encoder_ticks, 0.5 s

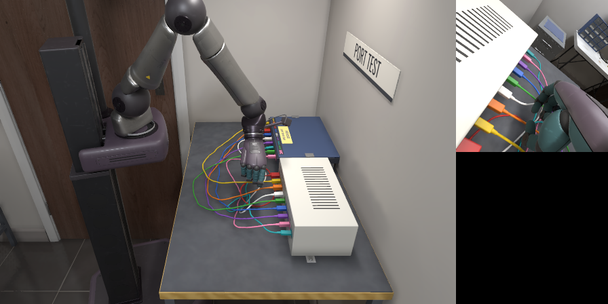R joints 44 41 32 115 105 -61 -35, 405 -228 80, 0 0 -100, -27 -96 0, 5, tips 17 32 107, 18 62 108, 6 43 75, -10 40 66, -21 39 60. Torso joints 696. Base. Camera 104 -1018 710, 21 82 -52, 97 -26 -1
2552,2517,2414,3351,3245,1357,1654,5,17,32,107,18,62,108,6,43,75,-10,40,66,-21,39,60,696,0,0,2048

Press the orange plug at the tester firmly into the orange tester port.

2569,2483,2420,3396,3233,1379,1648,17,17,20,108,16,74,109,6,43,75,-10,41,66,-21,39,60,696,0,0,2048
